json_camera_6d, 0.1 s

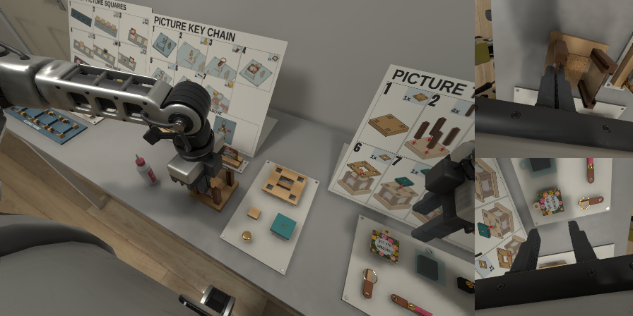R 294 99 335, -1 64 77, -49 67 -56, 40. L -73 61 471, 0 64 76, 50 -66 56, 2. Base. Head 25 50. Camera 461, 0 -64 -77
{"right": {"position": [0.294, 0.099, 0.335], "rotation": [0.871, 0.381, -0.311, -0.492, 0.667, -0.559], "gripper": 0.040}, "left": {"position": [-0.073, 0.061, 0.471], "rotation": [-0.869, -0.378, 0.320, 0.495, -0.664, 0.560], "gripper": 0.002}, "base": [0.000, 0.000, 0.000], "head": [0.436, 0.874]}

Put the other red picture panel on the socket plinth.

{"right": {"position": [0.294, 0.099, 0.335], "rotation": [0.871, 0.381, -0.311, -0.492, 0.667, -0.559], "gripper": 0.040}, "left": {"position": [-0.073, 0.065, 0.475], "rotation": [-0.869, -0.378, 0.320, 0.495, -0.665, 0.560], "gripper": 0.000}, "base": [0.000, 0.000, 0.000], "head": [0.435, 0.874]}
